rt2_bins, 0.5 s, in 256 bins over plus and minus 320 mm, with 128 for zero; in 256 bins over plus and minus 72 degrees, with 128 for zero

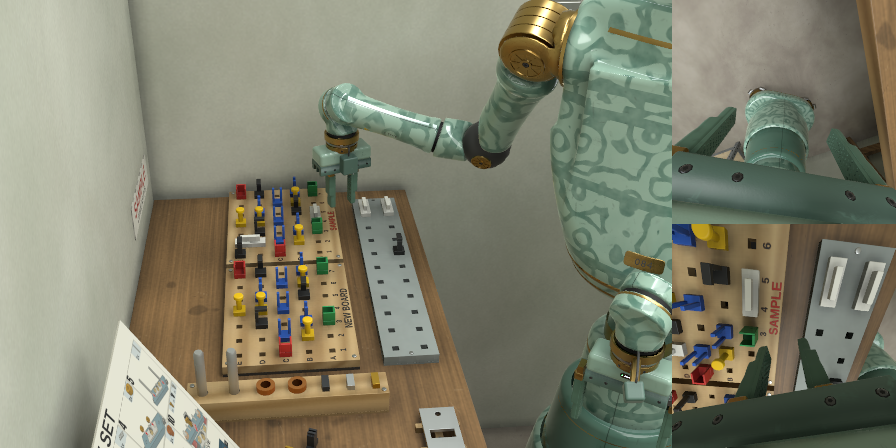R -11 -633 895, 0 0 -100, -82 57 0, 34. L 345 42 899, 0 0 -100, 0 -100 0, 110. Base. Camera 1315 165 1774, -73 -45 -52, -52 85 0

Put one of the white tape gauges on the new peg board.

0 95 128 122 128 128 98 176 128 128 128 128 128 128 0 128 128 128
